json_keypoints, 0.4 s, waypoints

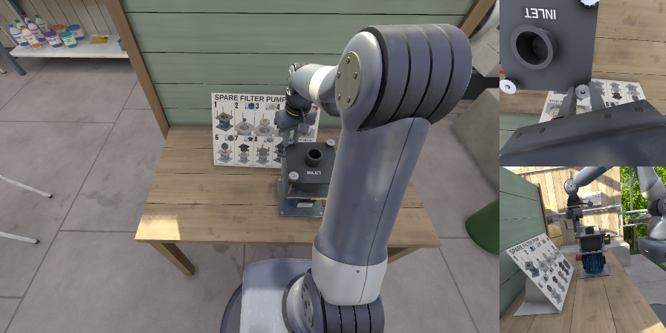R 514 46 257, 1 0 -100, -37 93 0, 25. Base. Camera 14 157 799, 59 2 -81, 4 -100 0
{"arm": {"points": [513.7, 45.3, 376.8, 522.7, 24.7, 256.8, 506.3, 66.6, 256.8]}, "base": [0.0, 0.0, 0.000]}

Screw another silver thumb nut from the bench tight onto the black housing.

{"arm": {"points": [514.7, 45.0, 375.8, 528.2, 21.0, 255.7, 500.3, 69.5, 255.9]}}
